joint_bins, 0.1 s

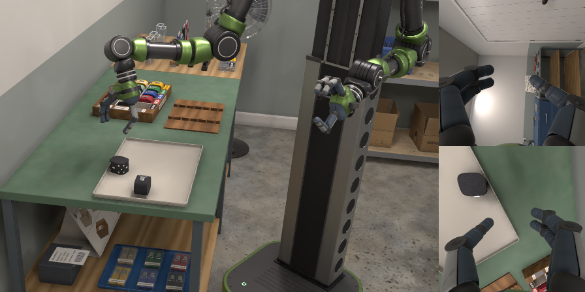R joints 25 18 79 25 -106 51, 561 -408 122, 22 -20 -96, 25 -93 25, 62, tips 0 -40 146, 12 40 147, -12 39 147. L joints 3 -41 136 2 -35 -9, 441 220 349, 99 -6 16, 17 11 -98, 55, tips 0 37 135, 12 -35 135, -12 -36 136. Torso joints 817. Base. Camera 1587 831 845, -70 -56 -44, -65 76 7

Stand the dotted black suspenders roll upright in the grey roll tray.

120 127 129 107 126 105 127 128 128 128 128 128 128 128 128 128 128 128 128 128 128 128 112 128 128 128 128 128 128 128 128 128 128 128 128 128
